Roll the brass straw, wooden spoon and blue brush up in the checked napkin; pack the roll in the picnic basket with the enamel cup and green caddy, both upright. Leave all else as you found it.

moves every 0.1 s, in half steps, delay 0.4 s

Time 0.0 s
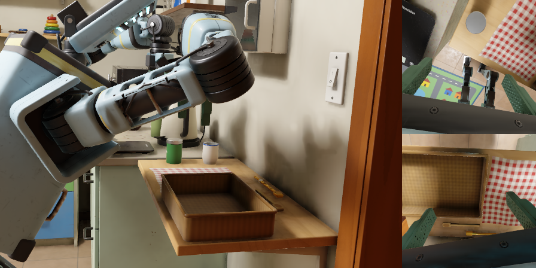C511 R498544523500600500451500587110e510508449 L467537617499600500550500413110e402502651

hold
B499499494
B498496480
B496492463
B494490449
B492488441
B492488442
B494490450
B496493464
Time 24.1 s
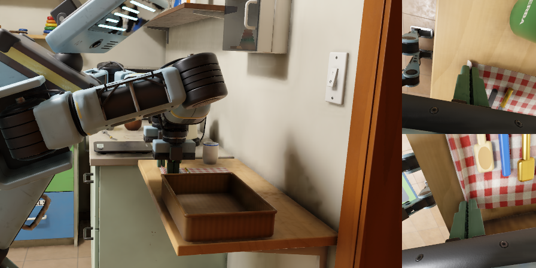C511 R486593542500600500597500524002e500515470 L472594598500600500597500523002e419526652

R553506513 L553504513
R549518512 L549518512
R539528509 L541528509
R529534508 L531532507
R519528505 L520528503e515502492
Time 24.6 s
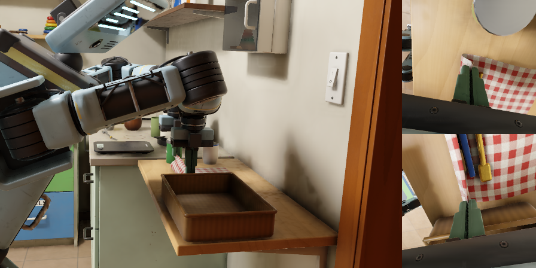C511 R499585545500600500597500523002e500515469 L485586601500600500597500523002e425522648

R510520503 L510520503e510502494
R504508501 L504508501
hold
L500500500
hold
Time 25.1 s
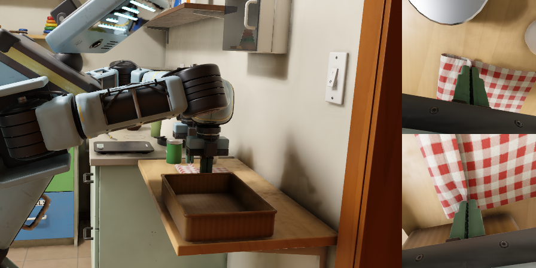C511 R509592547500600499597500523002e501521472 L495593603500600500597500523002e432525645

R500500500500500500522 L500500500500500500522
hold
hold
hold
R502500501 L502500501
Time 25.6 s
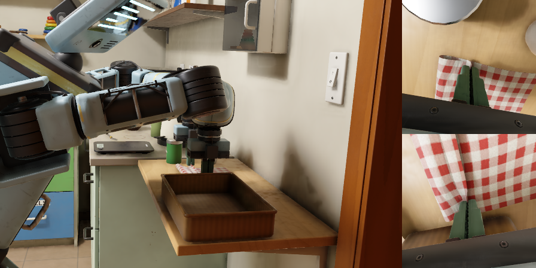C511 R509593547500600500597500523002e501522473 L495594603500600500597500523002e433525645

R508500502 L508500502
R517500505 L518498503
R533496507 L533496507
R545494510 L547492511
R558486514 L557486512
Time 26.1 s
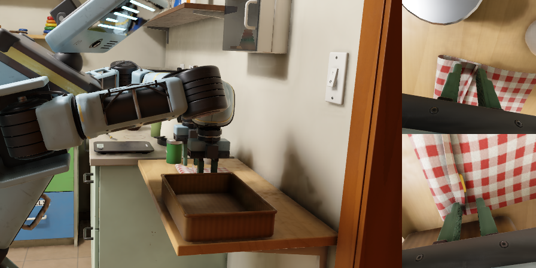C511 R509593547500600500597500523024e501522473 L495594603500600500597500523024e433525645

R568480517e491506531 L567482514
R572482518e487508538 L572480516
R572486518 L573484514500500500500
R558492516500500500500 L557492512
R539496511 L537498508
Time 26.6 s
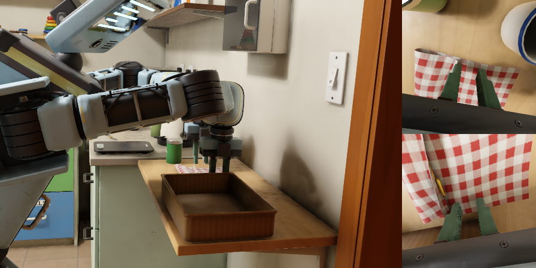C511 R520591550500600500597500524024e501524476 L506592606500600500597500523024e439525641

R517500505 L518498503
L504498499
hold
hold
hold
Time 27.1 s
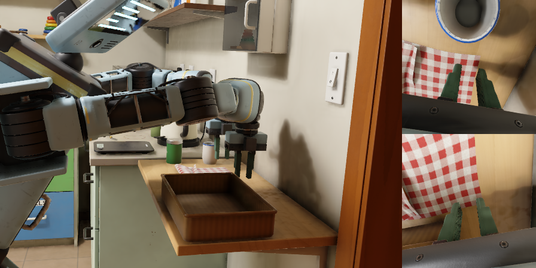C511 R536588554500600500597501524024e497528488 L522589610500600500597500523024e449526632

hold
R501512498 L498514499
R501528496 L496528501
R501538496 L494538500e501510502
R501536498 L496536499
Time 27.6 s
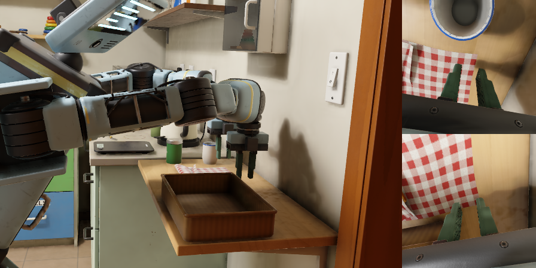C511 R537588554500600500597500524024e497528488 L523589610500600500597500523024e450526632

R500526500 L498528499
R498518499 L498518499
L500508500
R500510500
hold
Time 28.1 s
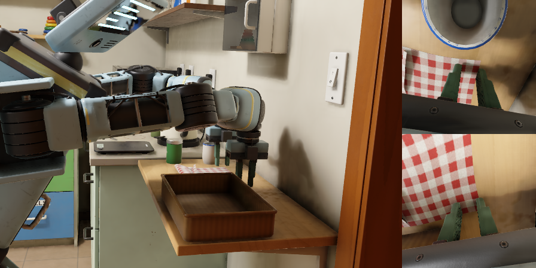C511 R537595554500600500597500524024e497532488 L522596609500600500597500523024e450528632

hold
R496508499499500502497 L496506499500500500497
R490504497 L492504498
R488504497499500502497 L490504499
R490504497 L490504499500500500497
R490504497500500500497 L492504500
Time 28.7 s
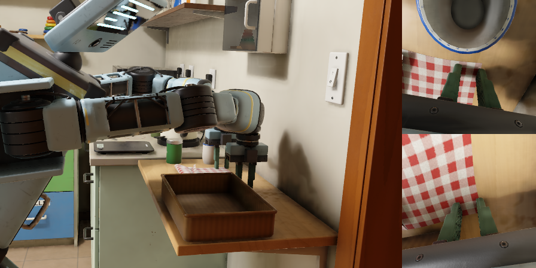C511 R537596554501600500597499524024e498532488 L522597609500600500597500523024e450529632

L494504500499500502497
R496504499499500502497
L498504499500500500497
R498504499499500502497
L500504500500500500497
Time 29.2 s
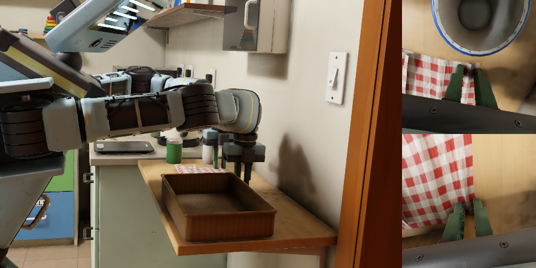C511 R535596553501600500597499524015e499531485 L519597609500600500597499523018e448529634

R500504500500500500497
L500504500500500500497
R500504500500500500497
hold
R498502499 L499502502
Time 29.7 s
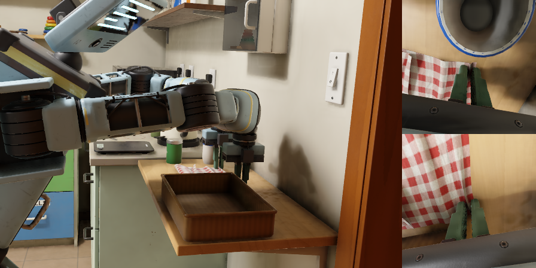C511 R534596553500600500597500523009e499531485 L519597609500600500597500523007e448529634

R496492499 L496494501499500502497
R492480498 L492482500
R483462495500500500506 L485462496
R471448492 L473448492501500498506
R459444491 L463446492
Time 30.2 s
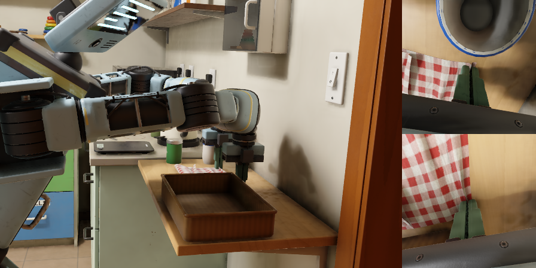C511 R534596553501600500597499524002e499531485 L519597609500600500597499523002e448529634

R449450488 L455452491
R442460486 L447460489e463472521
R436468484e498460470 L442468486
R433480481 L435478486
R430490483 L433490486
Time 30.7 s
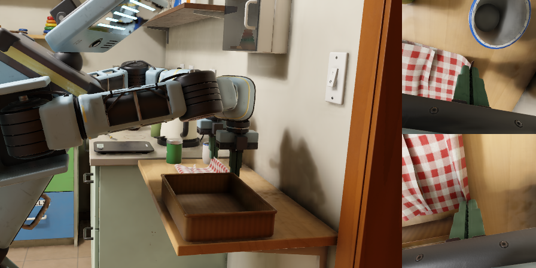C511 R529587552501600500597499524002e499523480 L514588608501600501597499523002e443524638

R430506484 L433506486
R434518484 L435518486
R440530485 L437532487
R446540485 L441542488
R454548487e501506502 L453550491
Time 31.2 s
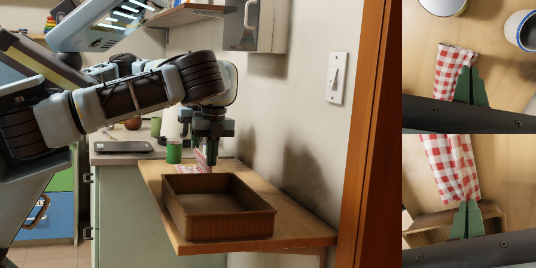C511 R510578547501600501597499524002e499513471 L497579603501600500597499523002e432519644

R463550492 L467552493
R476540495 L480542497e495510505
R487528496 L488528499
R495514496
hold
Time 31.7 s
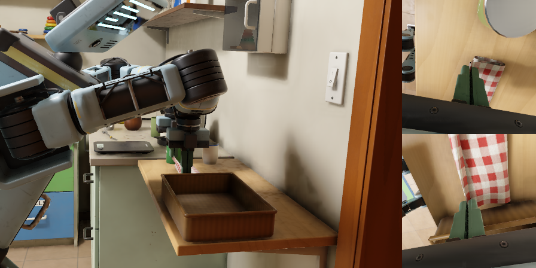C511 R494587543500600500597500523002e500514468 L480589599500600500597500523002e423524650

hold
R500500500500500500522 L500500500500500500522
hold
hold
hold
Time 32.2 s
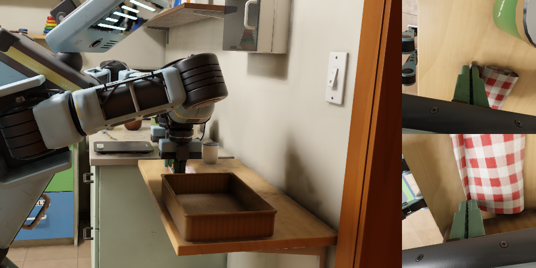C511 R490593542500600500597500523002e500516469 L477595599500600500597500523002e422525651

hold
R502492501 L500494500
R502482501500500500508 L500482500500500500508
R505470505502500501500 L507470498498500499500
R511464513508500502522 L516464496492500498518
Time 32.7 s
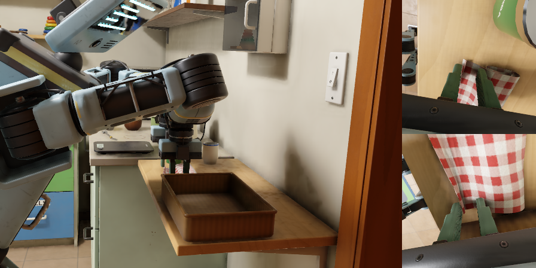C511 R490593542500600500597500523024e500516469 L477595599500600500597500524024e422525651

R522468527513500504500 L527468491486500498500
R532480540519500505522 L541480487480500497522
R537490546525500507500 L548488484475500493500
R539492546526500505511 L550492485475500493511
R533494538522500504500 L541492487479500494500
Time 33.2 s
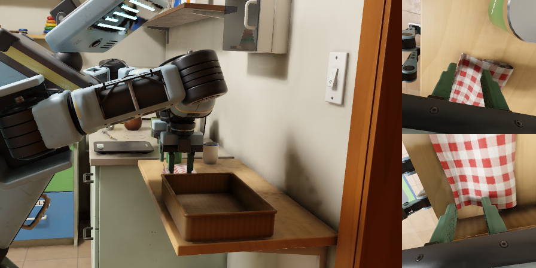C511 R491587544499600503597500524046e500514468 L479589598501600497597500524046e422524650

R522496527516500502500 L527496491487500496500
R510498515 L514498496492500498500
R503498505502500501500
R499500502 L500500500
hold
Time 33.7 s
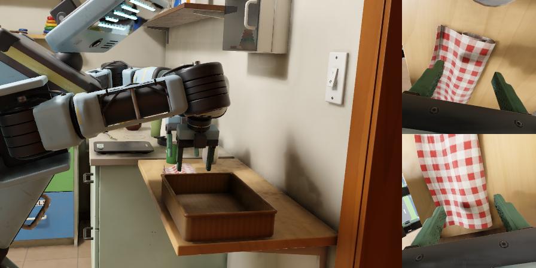C511 R500584554495597522597500524075e502520466 L490586595505598478597500524075e424526650

hold
R498506499 L498504499
R496512499500500500503 L496512499500500500503e498500501
R494522498 L494524500e498502501
R494534498 L492534500
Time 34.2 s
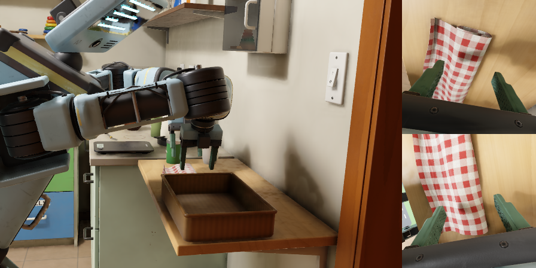C511 R502583557494596527597500524075e502521466 L492585594507596474597500524075e425527650

R494538498 L494538498500498500500
R496534501500498500500 L498536499
R498528499 L498528499
R500518500 L498518499
R500510500 L500508500
